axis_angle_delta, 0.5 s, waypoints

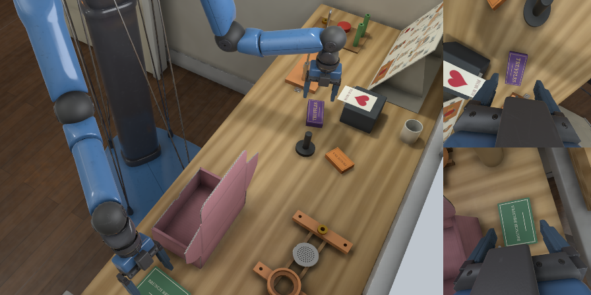R 698 -224 65, 43 18 -88, 39 -92 0, 94. L 399 495 113, 0 0 -100, -63 -78 0, 77. Base. Camera 1152 -285 1146, -54 30 -79, 48 88 1

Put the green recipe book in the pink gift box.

right position: 1.6 0.9 -4.0; rotation: 0.00 0.03 1.00 0.5
left position: 0.0 0.0 0.0
base: 0.0 0.0 0.0
